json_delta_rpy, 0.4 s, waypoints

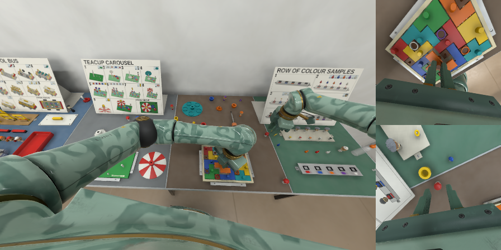R 565 -337 56, 1 0 -100, -100 7 -1, 36. L 345 -100 56, 0 1 -100, -70 -71 -1, 11. Base. Camera 132 13 584, 59 11 -80, 19 -98 0

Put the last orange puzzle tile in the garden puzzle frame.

{"right": {"position": {"x": 0.0, "y": 0.1, "z": 0.1}}, "left": {"position": {"x": 1.3, "y": -1.6, "z": -9.0}, "rotation": {"roll": 0.0, "pitch": -0.1, "yaw": 0.0}, "grip": 0.00}}
